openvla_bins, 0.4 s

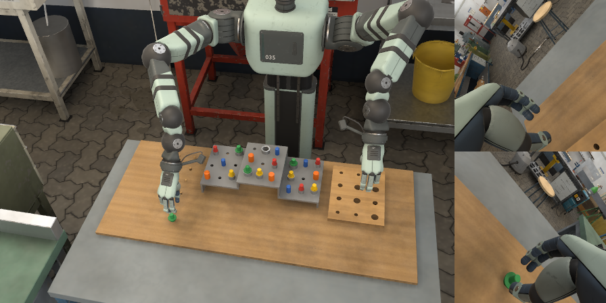R -161 163 1510, 8 70 71, -29 70 -65, 26, tips 13 20 105, 20 58 105, 5 58 105, -8 34 55. L 379 83 1358, 7 70 71, 14 -71 69, 26, tips 12 -19 104, 20 -58 105, 5 -59 105, -8 -34 55. Base. Camera 2103, -7 -70 -71

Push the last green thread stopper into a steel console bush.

119 140 134 127 129 131 82 128 128 128 128 128 128 128 128 128 128 128 128 128 128 128 128 128 128 84 128 128 128 128 128 128 128 128 128 128 128 128 128 128 128
